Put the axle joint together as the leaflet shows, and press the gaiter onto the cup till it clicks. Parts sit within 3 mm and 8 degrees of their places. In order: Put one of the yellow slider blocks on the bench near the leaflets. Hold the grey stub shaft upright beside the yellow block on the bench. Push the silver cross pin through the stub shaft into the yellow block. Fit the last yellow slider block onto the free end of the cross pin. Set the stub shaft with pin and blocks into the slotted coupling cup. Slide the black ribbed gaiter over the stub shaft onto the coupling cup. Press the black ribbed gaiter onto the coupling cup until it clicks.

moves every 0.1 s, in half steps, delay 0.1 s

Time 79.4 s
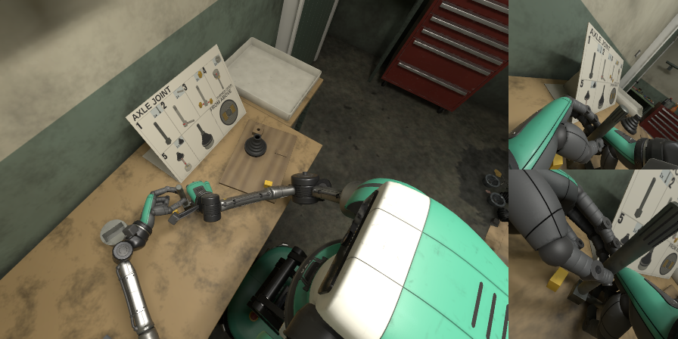C562 R471716330494600500456498590007t518531606i519561608m506544563r490542556l478542551e564689334 L461690323584530546547503412012t515469624i524441625m506441626r490457556l478458551e474684207

Rm500498507r501497504l501498506
Rm500500506r500499505l500499504
Rm500501504
Rm500501503r500501503l500500502 Lt501480493m500509496
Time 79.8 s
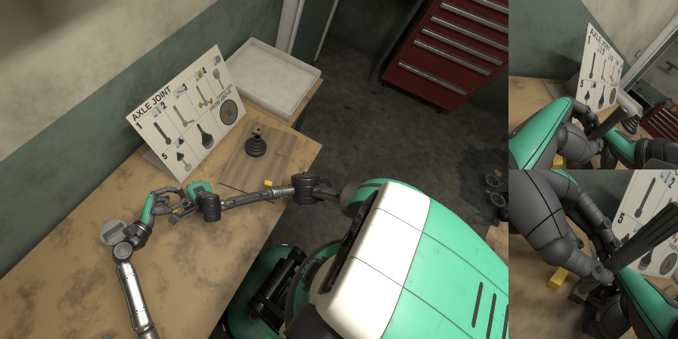C562 R471716330494600500456498590009t518529606i518564607m506542571r490539562l478540556e564689334 L461690324584530546547503412012t515469624i524441625m506441626r490457556l478458551e474684207

R500500500499500502500r500500502
R502500501496500505500r500500502l501500502
R506500502494500508500e516504509
R506500502496500509500m500500501
